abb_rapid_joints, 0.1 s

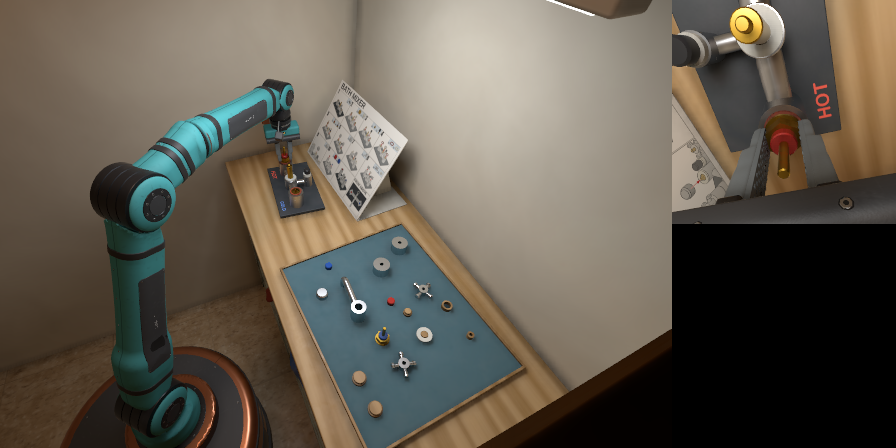R joints -24 18 80 0 81 -40, 773 315 88, 0 0 -100, -90 44 0, 27. Camera 214 -563 825, 46 51 -73, 74 -67 0
MoveAbsJ [-24.0,18.4,80.3,-0.2,81.3,-40.2], vmax, fine, tool0;
g_MoveTo 27.0;

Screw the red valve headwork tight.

MoveAbsJ [-23.9,18.3,80.5,0.1,80.9,-5.9], vmax, fine, tool0;
g_MoveTo 16.0;
